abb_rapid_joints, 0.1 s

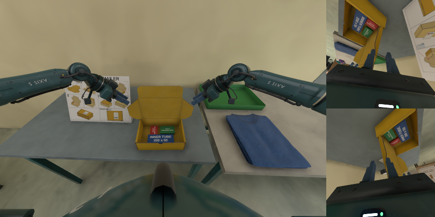R joints 86 52 -87 94 -74 57 -29, 538 -159 233, 23 56 -80, -91 41 3, 30. L joints 94 56 -97 94 -66 53 -34, 536 187 236, 23 -57 -79, 90 43 -4, 31. Torso joints 440. Base. Head 0 43. Camera 111 0 573, 73 0 -68, 0 -100 0
T_ROB_R: MoveAbsJ [85.9,52.2,-87.4,94.2,-73.8,56.7,-28.6], vmax, fine, tool0;
T_ROB_R: g_MoveTo 29.9;
T_ROB_L: MoveAbsJ [93.5,55.6,-97.4,94.1,-66.3,53.4,-33.5], vmax, fine, tool0;
T_ROB_L: g_MoveTo 30.5;
Set_torso [439.8];
Set_base [0.0,0.0,0.0];
Set_head [0.0,42.9];

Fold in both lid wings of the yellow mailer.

T_ROB_R: MoveAbsJ [73.1,47.9,-72.9,78.3,-61.8,67.8,-59.9], vmax, fine, tool0;
T_ROB_L: MoveAbsJ [79.3,51.9,-82.9,77.8,-53.6,65.3,-64.7], vmax, fine, tool0;
Set_base [-0.1,0.1,0.0];
